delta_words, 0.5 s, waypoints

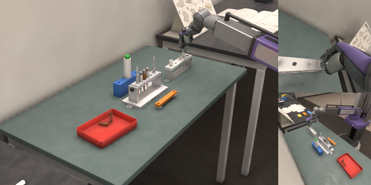R 227 713 1821, 0 100 3, -42 -3 90, 5, tips 15 40 120, 25 61 123, 6 58 121, -8 29 64, -17 31 57. Base. Camera 824, 0 47 89, 100 0 0

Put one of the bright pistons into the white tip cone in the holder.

R right 1 down 1 away 1 tipaway 0 open 3t500499500i500502500m500501500r499500500l501500500 B500500500
